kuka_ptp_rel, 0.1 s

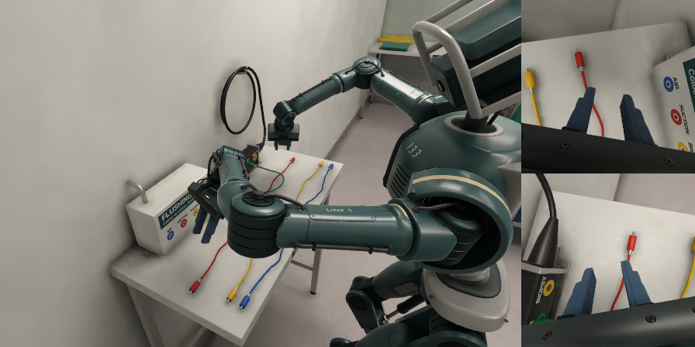R joints 109 30 -123 87 81 -82 120, 561 -262 949, 22 -45 -87, -90 -43 -1, 34. L joints 99 35 -107 89 73 -94 121, 546 267 951, 18 45 -87, 92 -39 -1, 34. Torso joints 377. Base. Camera 137 697 1508, 40 -74 -55, -88 -47 -1

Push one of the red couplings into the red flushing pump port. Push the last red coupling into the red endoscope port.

R: PTP_REL {A1 -0.41, A2 0.25, A3 0.06, A4 -0.86, A5 0.76, A6 -1.28, A7 2.37}
L: PTP_REL {A1 -0.35, A2 0.85, A3 0.15, A4 -0.50, A5 0.50, A6 -1.16, A7 2.46}
